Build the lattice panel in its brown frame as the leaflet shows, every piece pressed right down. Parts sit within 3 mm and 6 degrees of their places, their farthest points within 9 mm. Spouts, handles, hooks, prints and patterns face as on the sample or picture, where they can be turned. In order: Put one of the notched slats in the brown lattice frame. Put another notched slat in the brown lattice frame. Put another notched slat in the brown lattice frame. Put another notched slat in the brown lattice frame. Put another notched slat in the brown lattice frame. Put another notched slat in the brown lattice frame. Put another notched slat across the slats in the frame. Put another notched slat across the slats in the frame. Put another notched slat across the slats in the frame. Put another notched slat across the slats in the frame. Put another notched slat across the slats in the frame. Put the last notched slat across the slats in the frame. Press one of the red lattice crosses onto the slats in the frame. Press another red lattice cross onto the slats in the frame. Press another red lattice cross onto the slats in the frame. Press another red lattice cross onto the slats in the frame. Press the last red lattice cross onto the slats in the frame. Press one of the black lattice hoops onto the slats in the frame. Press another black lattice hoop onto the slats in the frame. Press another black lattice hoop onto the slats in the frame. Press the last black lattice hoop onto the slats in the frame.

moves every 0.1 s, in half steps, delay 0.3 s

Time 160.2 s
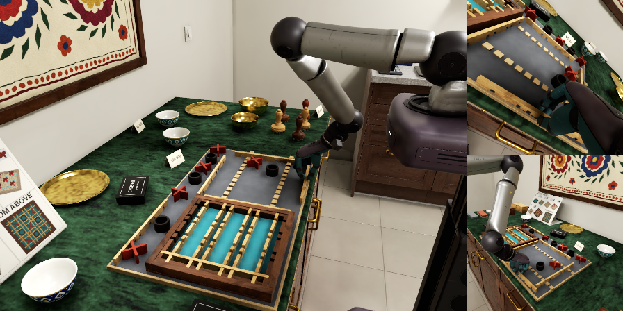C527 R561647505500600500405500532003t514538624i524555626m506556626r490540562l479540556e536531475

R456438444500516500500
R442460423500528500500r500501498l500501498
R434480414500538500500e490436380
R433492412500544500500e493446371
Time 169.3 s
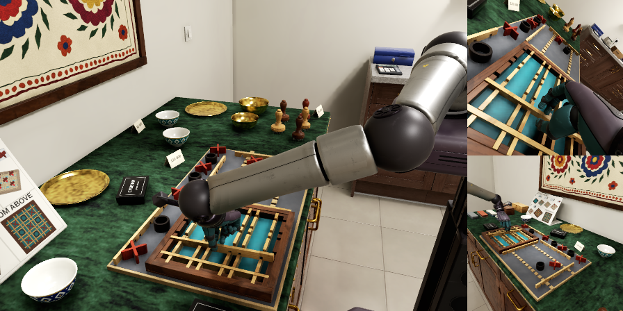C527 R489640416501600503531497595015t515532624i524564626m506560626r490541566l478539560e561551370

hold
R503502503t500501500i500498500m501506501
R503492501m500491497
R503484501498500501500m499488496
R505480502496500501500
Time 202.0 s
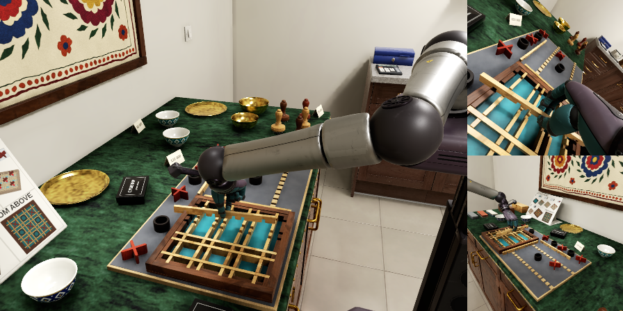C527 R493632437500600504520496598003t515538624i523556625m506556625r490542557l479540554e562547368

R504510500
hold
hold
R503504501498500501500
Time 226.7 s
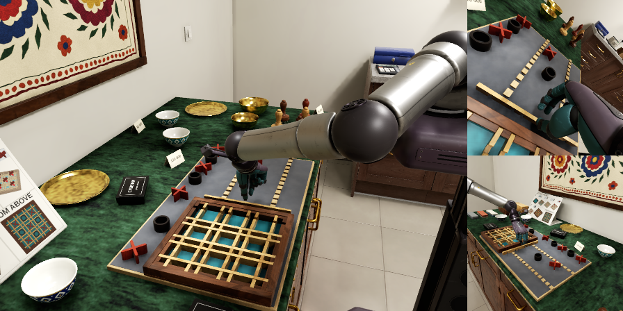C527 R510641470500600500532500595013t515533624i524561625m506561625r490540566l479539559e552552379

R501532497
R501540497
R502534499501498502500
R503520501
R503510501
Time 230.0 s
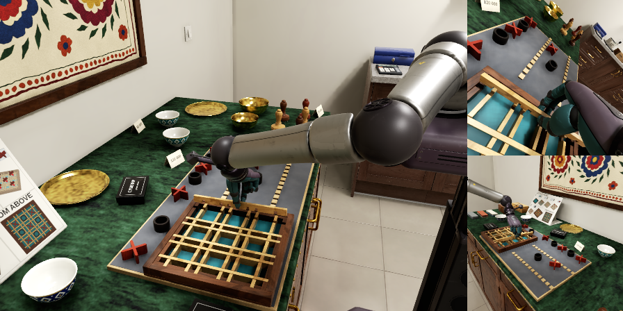C527 R503636452502600499531500595003t515538624i523556625m506556625r490542556l478541552e558550372

hold
Rt501515494l501499503
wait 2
Rl501499502
hold
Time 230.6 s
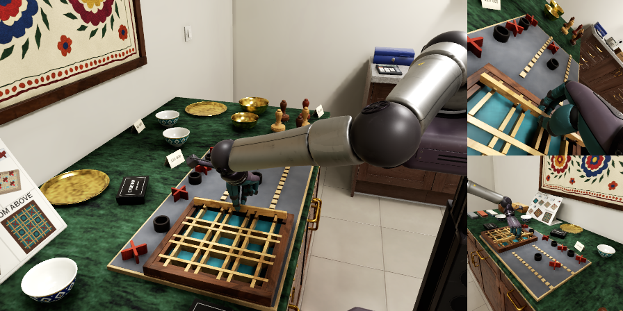C527 R503638452502600499531500595003t515538624i523556625m506556625r490543556l478542551e558551373

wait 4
R501504497511498500500
R500510496517496500500
R500514496517496500500
R501512497
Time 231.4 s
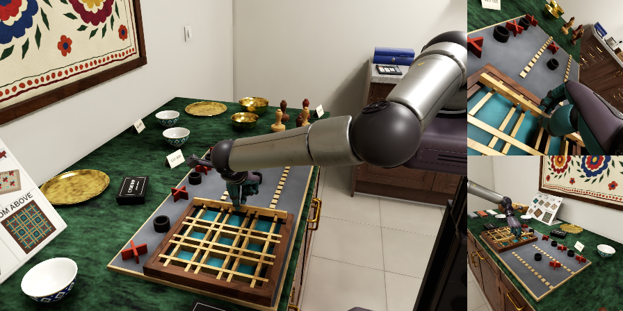C527 R503638452502600499531500595003t514538624i523556625m506556625r490544556l479540554e558551373

R501508502504500499500
R499506503
R499506503
R501508502
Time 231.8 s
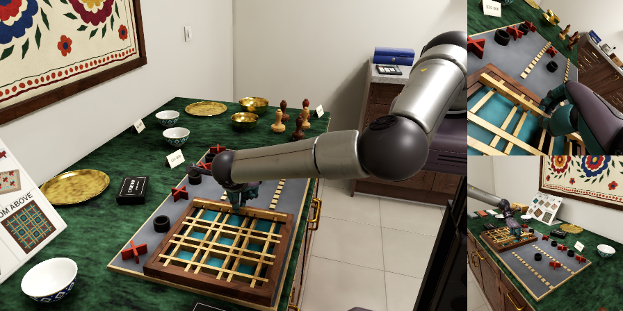C527 R503641452502600508529492595003t514538624i523556625m506556625r490544556l479540554e561556371

R503508501499500503500
R504508500500500504500
R504506500
R504508500501500504500
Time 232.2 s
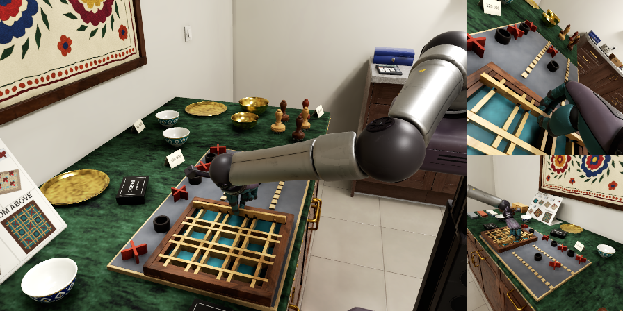C527 R502642452503600508530491595003t514538624i523556625m506556625r490544556l479540554e560557372

hold
hold
hold
R503502501t501511496i499494498m500494498l500499501
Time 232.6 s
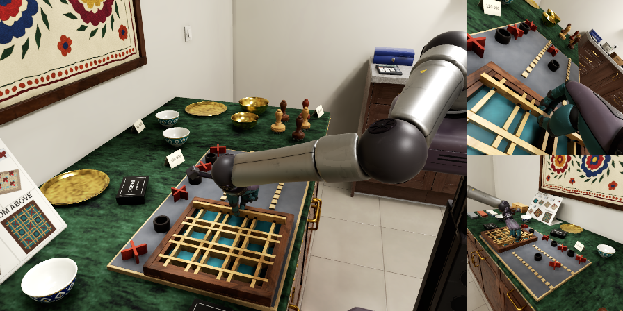C527 R502643452501600508530492595003t514538624i523556625m506556625r490544556l479540554e561557372

R503498501t500504499i500498499m500498499e504508499
R503496501t500499500i500501500m500501500l500501500
R502490499t500497500i500503500m500503500l500501499
R502474499
R500460496498500501500i500502500
R498466488490502502500l501500500
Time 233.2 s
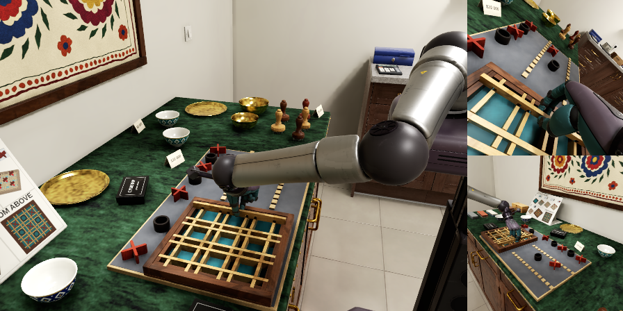C527 R502643452501600508530492595005t514537624i524557625m506556625r490544556l478539555e562558371

R497486480484502502500t500499500i500501500m500501500r500500503l501500502
R496510482485504501500t501498500i500501500m500502500r500499505l500500503
R498526490r500497507l500500503
R501532497t501499501r500498504
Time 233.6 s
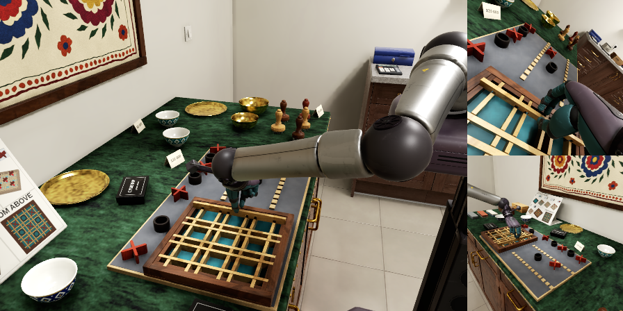C527 R502639451501600508530492595009t514535624i523559625m506559625r490544555l478540554e562554370

R504536500498500501500i500502501m500501501r500500502l500500502
R504540500r500500502
R504544499i501505502l501500501
R502534499e502524506
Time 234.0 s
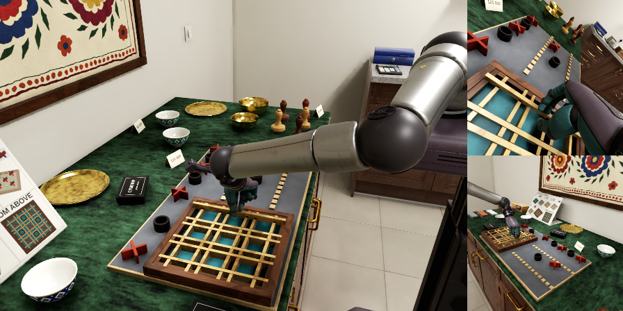C527 R501640448500600501532499595011t515533624i523558624m506560625r490541562l478540557e560552371

Ri501506502r500500502l501499501
R503510497i502508503m501503502r500499501
R502494495i502509503r500499501
R503482497i502509503m501504502
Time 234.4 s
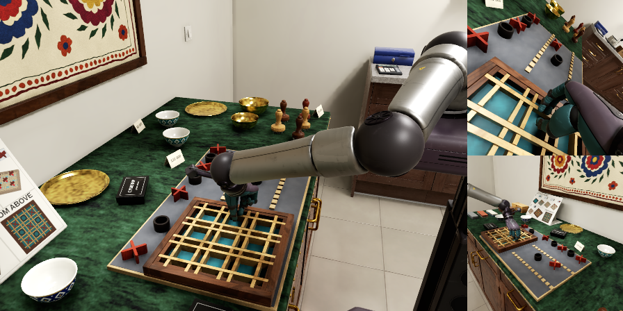C527 R501643449499600501532499595010t515533625i523557624m506559624r490541564l479540558e559555372

R503476501i502508503m500502502
R503478503i500502500m499500500
R503484501i499497499r500500501
Ri499495498m500498499
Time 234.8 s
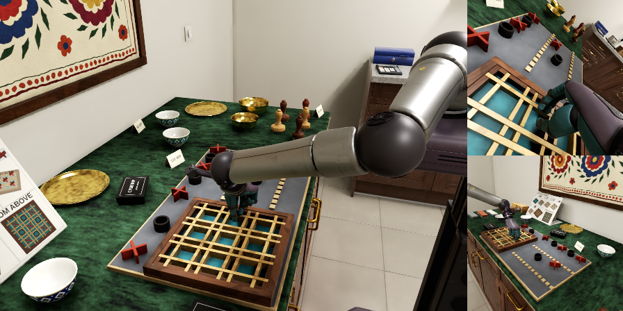C527 R501643448500600501531499595014t515533625i524563626m507562626r490540565l479539559e560554372

hold
hold
R505484513t500494500i500505500m500505500
R509470531t500486500i500514500m500514500
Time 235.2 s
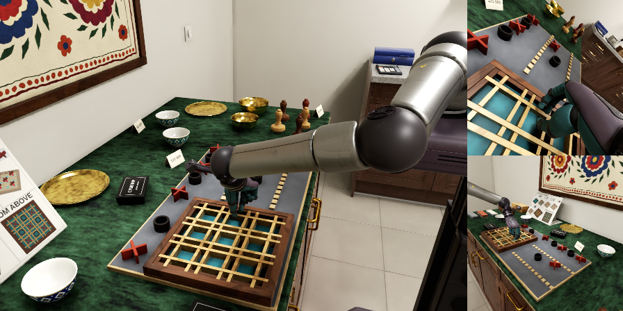C527 R501640448500600500532500595014t515533625i524563626m506562626r490540566l479539559e560552371

R515464565500502500500e481486513
R521470592
R526482616500504500500
R529490630500506500500
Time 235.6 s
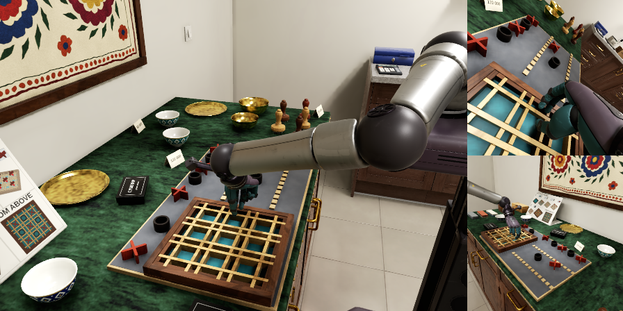C527 R502638450500600500531500595023t515528625i524566625m507566625r490540566l479539559e559551372

R531496636500506500500e440502567
R532498638500506500500e440502574
R532498638501506502500e442506579
R532498638501506502500e443506587
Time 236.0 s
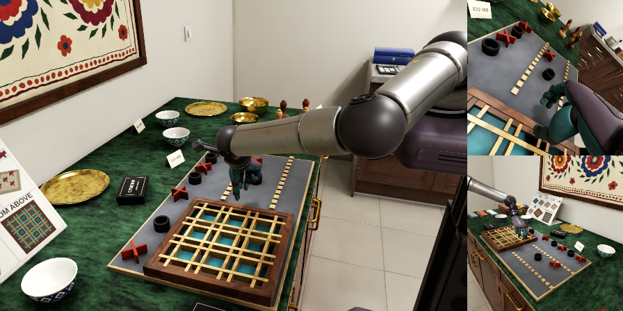C527 R505634467500600500533500594041t515519625i524575625m507575625r490540566l479539559e552549378

R532498638501506502500
R531500636500506500500
R534500637
R533500635502506499500e459508609
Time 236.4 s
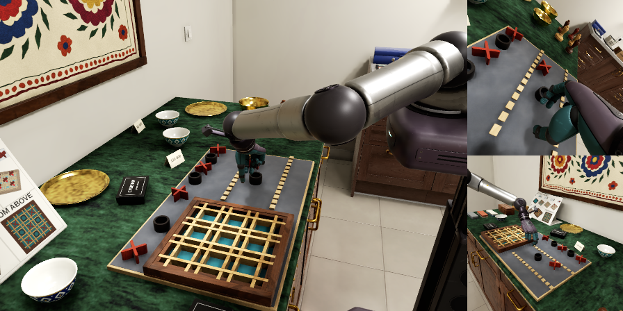C527 R509634487500600500536500593041t515519625i524575625m507575626r490540566l479539559e542549391

R531500629e468514608
R527502620503504501500e476514601
R525508602501504502500e482510590
R520512582e489514574
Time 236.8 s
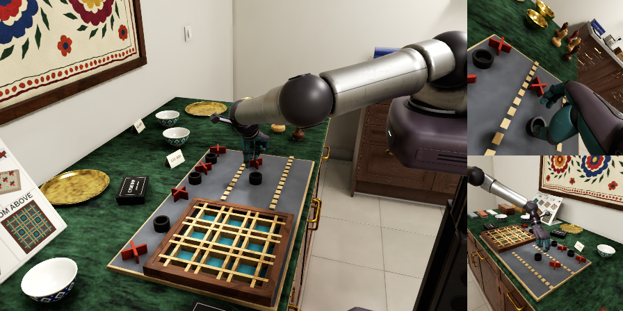C527 R515634513500600499540500592041t515519625i524575625m507575626r490540566l479539559e533549409

R515518556
R509520535
R506516517
hold
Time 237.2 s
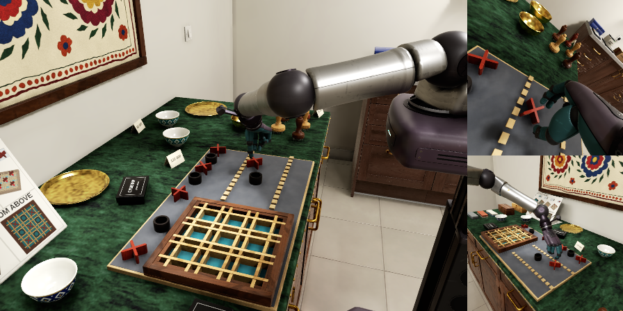C527 R519636531500600500542500591041t515519625i524575625m507575626r490540566l479539559e529551425

hold
hold
R503514501t500507500i500495500m500495500
R503530501500498500500
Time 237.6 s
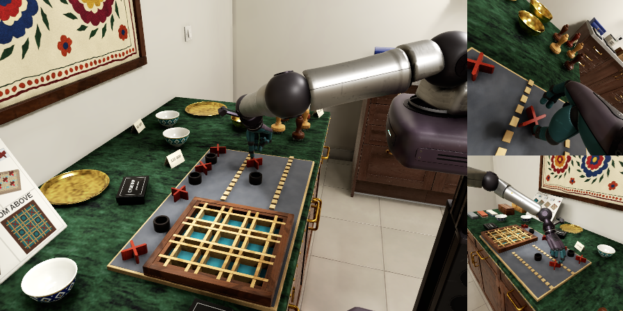C527 R520638536500600500542500591041t515519625i524575625m507575626r490540566l479539559e529553429

R504540500t500507500i500495500m500495500
R504536499t500506500i500495500m500494500
R502524499t500505500i500495500m500494500
R502510499t500505500i500495500m500494500
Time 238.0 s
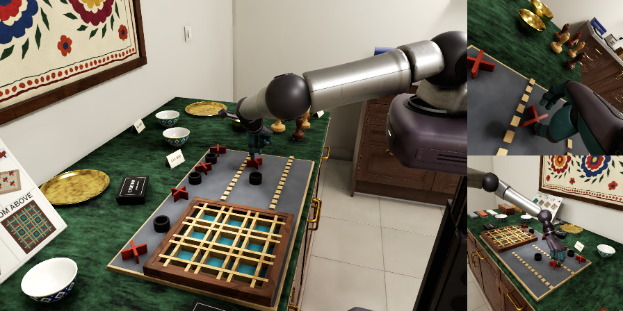C527 R520641536500600500542500591031t515525625i524571625m507571626r490540566l479539559e529554430

Rt500502500i500495500m500494500
Rt500505499i499498500m500498499
Rt501513496i499495498m499495497r500500498l500500498
R502498499t502520493i499493497m499493496r500500497
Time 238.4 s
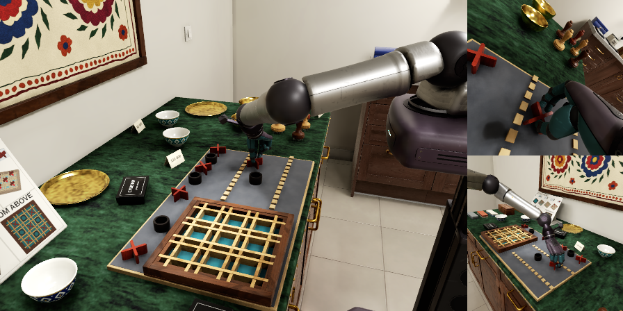C527 R520645536500600500541500591022t515529625i524566626m507565626r490540566l479539559e530557431

R503488501t501514495i499495498m499494497l501500497
R503474501t501512496i499494499r500500497
R503452501r500500497l501501497
R500436496e494464485
R501432474i500494498r500500497l500500498e498460460
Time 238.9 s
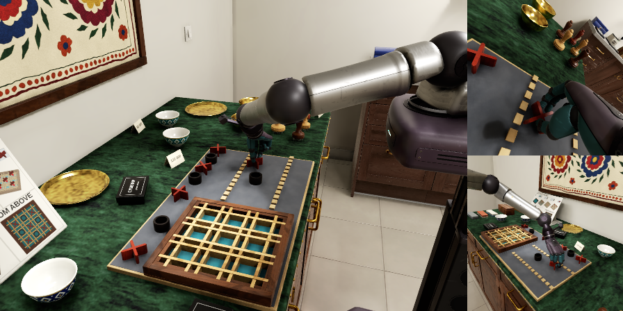C527 R520645536500600500541500591018t515531624i523566625m506564625r490540563l479539557e530556430

R501438446l500500498e502462442
R503456409500498500500m500494498r500501497l500500498e512470410
R501472382500496500500
R501488365t500512497l500501498
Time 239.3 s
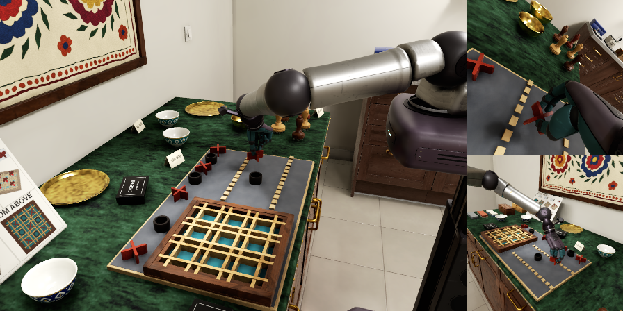C527 R520636535500600500541500591019t515531624i523565625m506564625r490540560l479540555e529551428

R501496359500496500500t501514496i499493499m499493498r499501499e543486375
R503500358499496498500t501516495i499492498m499492497e553496378
R503500358499494498500t501518494m499491497r500501499l500501499e562496379
R501500359499494498500r500501499e568494385
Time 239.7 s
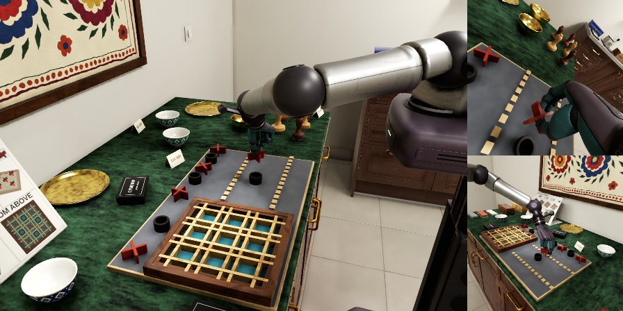C527 R520630517499600501540500592019t515531624i523565625m507564625r490541558l479540552e532545411

R503500358498494501500e574494394
R501498359r500501499e581494397
R502500361498496501500e586494404
R502500361500494500500e590498413
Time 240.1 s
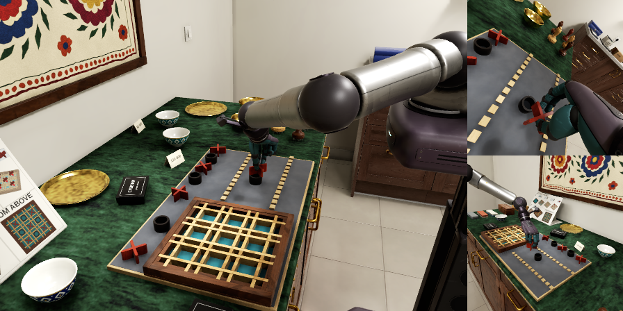C527 R520630493500600501537499593018t515531624i523565625m506564625r490542556l478541551e542544390

R502500361499494498500e590496422
R503502364e589498431
R503506375497496499500e580500445
R502516397e566506459
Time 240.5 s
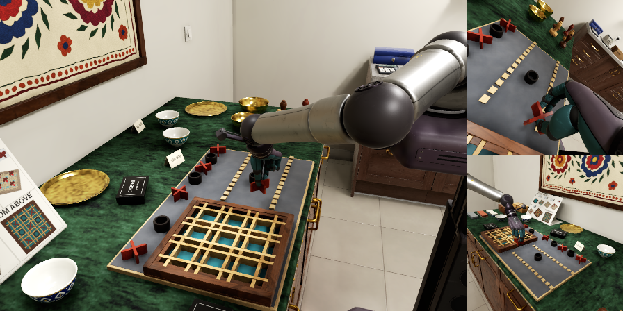C527 R519630469499600500534500594018t515531624i523565625m506564625r490543556l478542551e556543373

R502526420e546514474
R500532449e527514486
R502530471500500500500
R500520489
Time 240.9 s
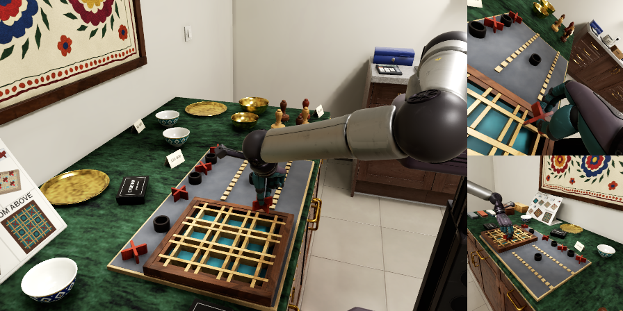C527 R520631449500600500532500595018t515531624i523565625m506564625r490543556l478542551e570544362

hold
hold
hold
hold
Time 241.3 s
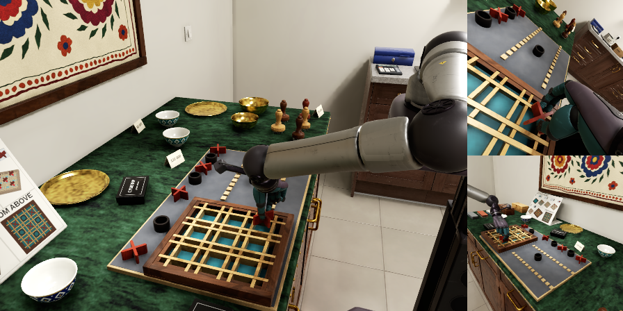C527 R519636440500600500532500595018t515531624i523565625m506564625r490543556l478542551e574546361

R502504499503498503500
R501508497508496504500
R501512497
R501514497505498502500
R501518502
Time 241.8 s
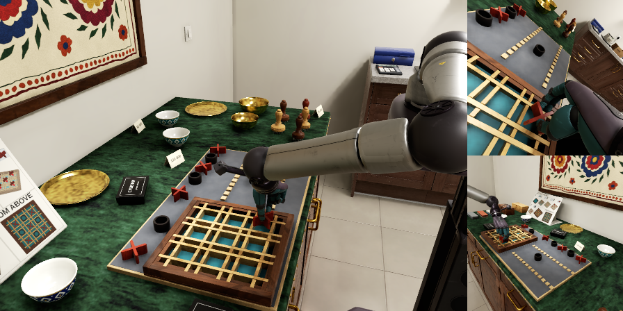C527 R519637440500600501531499595018t515531624i523565625m506564625r490543556l478542551e574547361

R503522501
R503526501
R503530501
hold
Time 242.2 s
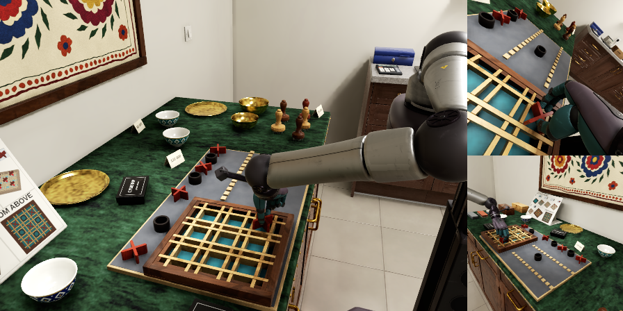C527 R519639440498600504530497595018t515531624i523565625m506564625r490543556l478542551e576550360

R503516501
R503508501
hold
hold
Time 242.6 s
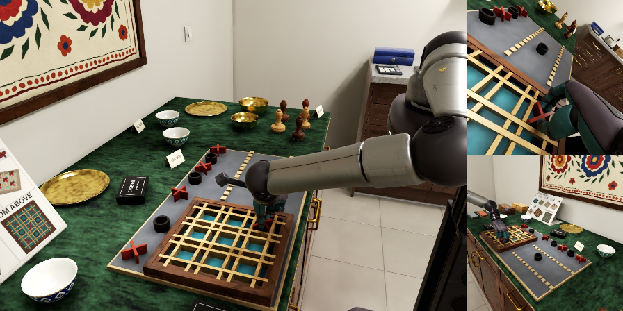C527 R519643440498600504530496595018t514532624i523565625m506564625r490543556l478542551e576552361

R503502501t501508498i500496499m500495498
R503500501t500501500i500500501m500499500
R503496501t500498500i500502500m500502500
R503492501t500496500i500505500m500504500
R501476497t500494500i500507500m500506500r500499502l500499501
R499464492t500493500i501507500m500506500r500497503l501498505e508482493
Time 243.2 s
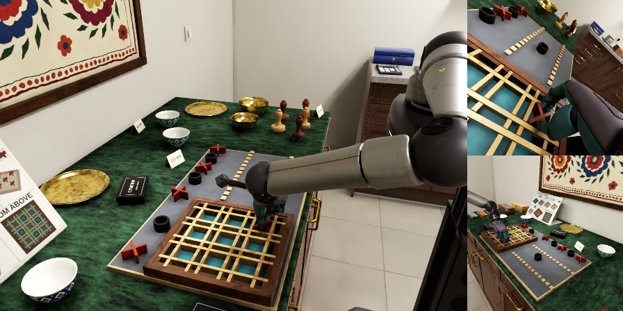C527 R519644440498600504530496595019t514530624i523565625m507564625r490543556l478542551e576552361

R493468475495500498500t501495500i501502500m500504500r500498506l500499504e506480493
R488486462492500496500t501498500m500501500r500499504l501498504
R489506466492500496500r500500503l500499505
R495522481r500500502
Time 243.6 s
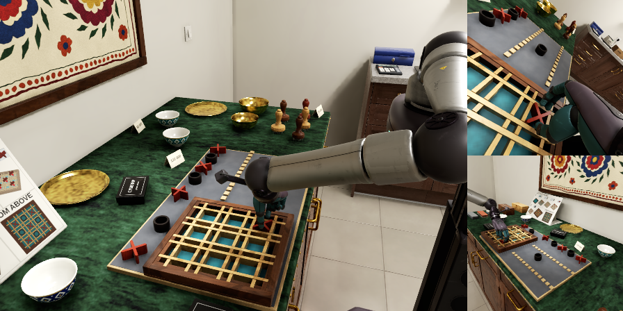C527 R519640439498600504530497595032t514524624i523572625m507571625r490541558l478540553e576550360

R502530495r500500502
R503530501498500501500r500500502
R503526501r500500502l501500501
R502522499r500500502
